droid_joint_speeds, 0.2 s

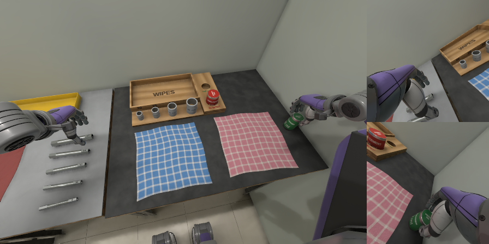R joints -17 65 23 102 51 -45 15, 381 -526 76, -2 -13 -99, 99 -14 0, 47, tips 15 17 124, 21 79 125, 4 79 126, -13 78 121. L joints 56 70 -54 130 34 -71 66, 432 253 141, 1 0 -100, -100 -9 -1, 62, tips 15 -8 124, 21 -85 125, 4 -86 125, -12 -86 122. Torso joints 478. Base. Head -11 56. Camera 132 -14 556, 55 -11 -83, -20 -98 0

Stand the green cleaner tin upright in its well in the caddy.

[0.10, -0.02, -0.17, -0.08, -0.06, 0.09, 0.02, 0.58, 0.001, -0.013, 0.003, 0.000, 0.013, 0.002, -0.001, 0.008, 0.003, 0.000, -0.005, 0.000, 0.00, 0.00, 0.00, 0.00, 0.00, 0.00, 0.00, 0.36, 0.000, 0.000, 0.000, 0.000, 0.000, 0.000, 0.000, 0.000, 0.000, 0.000, 0.000, 0.000, 0.000, 0.000, 0.000, 0.00, 0.00, 0.00]
